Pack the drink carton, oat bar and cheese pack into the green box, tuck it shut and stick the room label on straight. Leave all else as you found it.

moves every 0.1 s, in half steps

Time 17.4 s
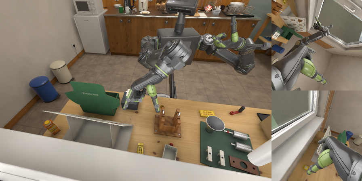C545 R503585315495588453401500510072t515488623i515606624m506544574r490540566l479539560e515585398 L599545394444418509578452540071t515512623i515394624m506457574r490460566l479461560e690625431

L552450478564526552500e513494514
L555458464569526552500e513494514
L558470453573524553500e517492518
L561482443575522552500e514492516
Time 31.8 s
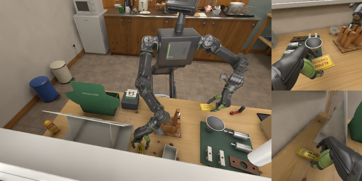C545 R502674313495589454401500511035t515512624i515581625m507544574r490540566l479539560e510639407 L622662373446584506510500599033t516487625i516422625m506455562r490457556l478458551e700632453

R496528489498502501500
R498530488t500506500i500495500
R497522492
R497510497t500505500i500495500
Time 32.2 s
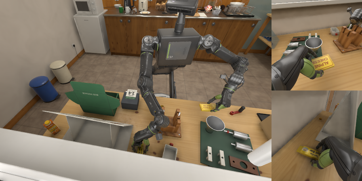C545 R502680310494588453401500512028t515517625i515577625m507544574r490540566l479539560e514637406 L622662373446584506510500599033t516487625i516422625m506455562r490457556l478458551e700632453

Rt500504500i500495500
Rt500504500i500495500
Rt500504500i500495500
Rt500504500i500495500
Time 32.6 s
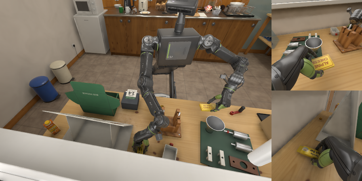C545 R502680310494588453401500512021t515521625i515571625m507544574r490540566l479539560e514637405 L622662373446584506510500599033t516487625i516422625m506455562r490457556l478458551e700632453

Rt500505500i500495500
Rt500505500i500495500
Rt499502500i500498500
Rt500505499i501494499m500500499r500500499l500501499
Rt500509498i501491498m500500497r500500497l501500497
